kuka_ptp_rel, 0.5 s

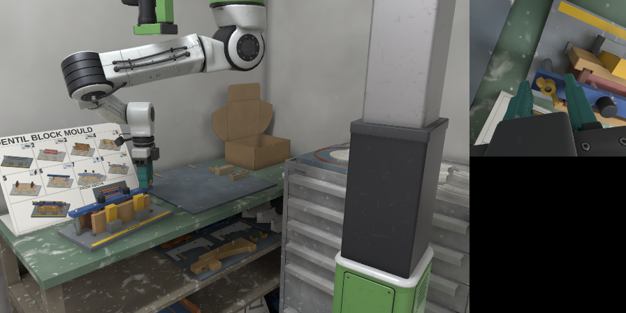R joints -66 83 118 115 -71 -69 93, 660 62 104, 0 0 -100, -55 83 0, 40. Torso joints 575. Base. Camera -297 795 515, 60 -75 -27, -78 -62 0

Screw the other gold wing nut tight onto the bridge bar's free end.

PTP_REL {A1 -0.52, A2 0.79, A3 -3.54, A4 2.16, A5 -1.89, A6 -3.31, A7 -0.83}
GRIP(45.9)
